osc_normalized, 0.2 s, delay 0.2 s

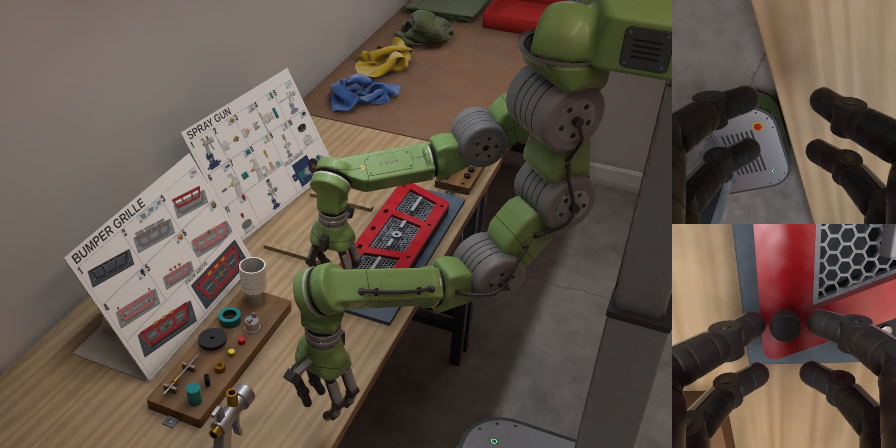R 509 97 60, 0 0 -100, -100 0 0, 24, tips 18 -18 146, 18 22 147, -18 18 147, -18 -18 147. L 346 481 117, 0 0 -100, 96 -27 0, 29, tips 18 23 146, 18 -23 146, -18 -23 146, -18 23 146. Base. Camera -100 1379 1209, 35 -74 -58, -91 -42 0

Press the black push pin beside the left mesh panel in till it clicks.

[-0.004, 0.000, 0.038, 0.000, 0.000, 0.000, 0.68, 0.000, 0.000, 0.000, 0.000, 0.000, 0.000, 0.000, 0.000, 0.000, 0.000, 0.000, 0.000, 0.000, 0.000, 0.000, 0.000, 0.000, 0.000, 0.53, 0.000, 0.000, 0.000, 0.000, 0.000, 0.000, 0.000, 0.000, 0.000, 0.000, 0.000, 0.000, 0.000, 0.000, 0.000]
